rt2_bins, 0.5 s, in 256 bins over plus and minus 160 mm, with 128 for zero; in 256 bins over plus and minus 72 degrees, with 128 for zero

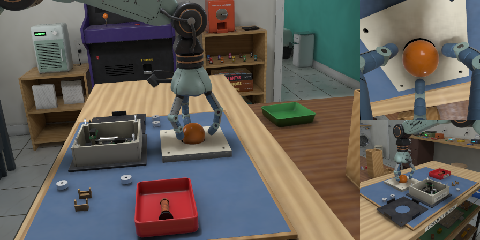R 652 35 55, 0 0 -100, 74 67 0, 69, tips 0 -43 146, 37 21 146, -37 21 147. Base. Camera 583 -799 388, 4 94 -35, 100 -7 -6

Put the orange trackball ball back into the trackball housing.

0 128 128 119 128 128 128 142 128 132 128 124 126 128 131 126 128 128 128 128
